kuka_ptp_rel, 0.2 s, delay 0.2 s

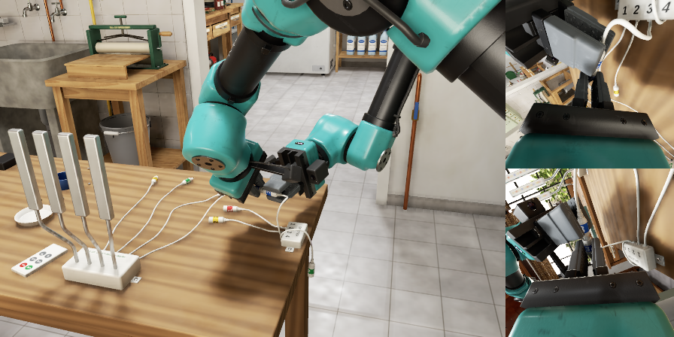R joints 2 45 121 -88 -55 -72, 615 -45 924, 20 95 -25, -15 -22 -96, 11. L joints -17 49 87 36 36 -15, 665 -40 927, 11 -68 -73, 10 73 -67, 10. Camera 262 595 1300, 48 -77 -41, -86 -52 -4

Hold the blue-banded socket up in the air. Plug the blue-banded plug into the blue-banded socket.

R: GRIP(0.3)
L: PTP_REL {A1 -0.08, A2 -0.37, A3 0.79, A4 0.35, A5 -0.37, A6 -0.35}
L: GRIP(0.3)
